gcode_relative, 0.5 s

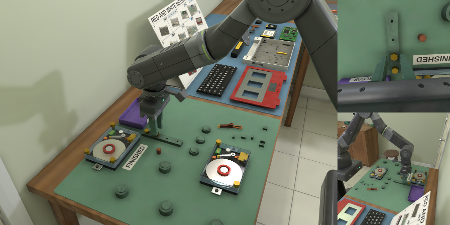R 662 -47 40, 0 0 -100, -4 100 0, 25. Base. Camera 320 574 616, 35 -73 -59, -91 -42 -2

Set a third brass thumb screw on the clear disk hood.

G91 G1 X-0.7 Y0.5 Z-13.0 A0.0 B0.1 C-1.4 S25.2
